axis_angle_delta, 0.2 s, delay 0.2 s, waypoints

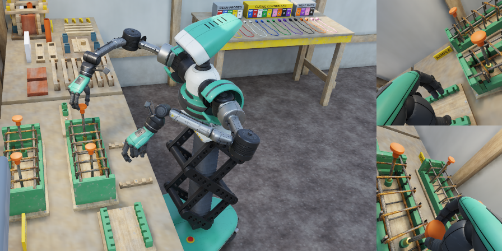R 573 -141 273, -2 0 -100, 84 54 -1, 33, tips 22 22 124, 19 71 125, 5 69 125, -11 43 56, -21 38 54. L 462 300 274, 0 0 -100, -100 -6 0, 41, tips 15 -19 125, 24 -74 125, 6 -74 126, -9 -40 65, -21 -39 60. Base. Camera 878 1527 1284, -38 -74 -55, -91 41 7

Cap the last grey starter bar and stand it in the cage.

right position: 0.1 -0.1 -0.4; rotation: -0.30 0.91 -0.29 0.5; gripper: 1.8; thumb: 0.0 5.3 -2.9; index: 0.1 -3.1 -1.2; middle: 0.1 -2.6 -1.2; ring: 0.0 0.0 -0.1; little: 0.1 0.0 0.0
left position: 0.1 0.0 -0.1; rotation: 0.75 -0.64 0.15 0.1; gripper: 4.0; thumb: 0.0 0.0 0.0; index: 0.0 0.0 0.0; ring: 0.0 0.0 0.0; little: 0.0 0.0 -0.1
base: 0.0 0.0 0.0
